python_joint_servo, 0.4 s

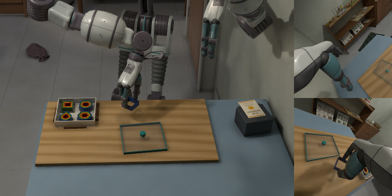R joints 88 14 -107 107 -143 94 -59, 577 114 877, 1 0 -100, 94 -34 1, 30, tips 22 23 153, 22 91 155, 9 55 81. L joints 66 48 -12 101 51 -103 17, 714 442 1279, 0 0 -100, -100 0 0, 119, tips 21 13 152, 30 -130 154, 6 -130 154. Torso joints 540. Base. Camera 2160 613 2077, -79 -21 -58, -27 96 1
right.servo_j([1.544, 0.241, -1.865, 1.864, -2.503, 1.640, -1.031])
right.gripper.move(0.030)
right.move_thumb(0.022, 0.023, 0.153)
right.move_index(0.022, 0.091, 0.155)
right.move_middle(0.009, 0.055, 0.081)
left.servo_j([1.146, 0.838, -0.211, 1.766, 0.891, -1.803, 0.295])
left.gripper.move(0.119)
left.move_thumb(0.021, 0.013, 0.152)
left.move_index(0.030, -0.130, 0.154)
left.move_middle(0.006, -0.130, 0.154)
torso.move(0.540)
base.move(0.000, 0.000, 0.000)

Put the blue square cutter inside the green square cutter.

right.servo_j([1.621, 0.485, -1.946, 2.017, -2.587, 1.404, -1.234])
right.gripper.move(0.014)
right.move_thumb(0.022, 0.028, 0.152)
right.move_index(0.022, 0.086, 0.154)
